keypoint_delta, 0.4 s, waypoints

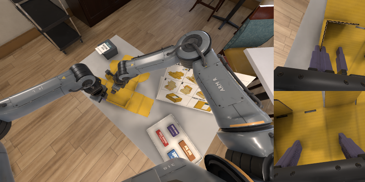R -153 688 304, -35 93 15, 38 -1 93, 93. L -213 640 199, 0 100 0, 39 0 92, 3. Base. Head -20 69. Camera 1507, 0 93 36, 100 0 0

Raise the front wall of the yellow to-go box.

R507490493518502543489498468 L499507499500500496504500504 B500500500
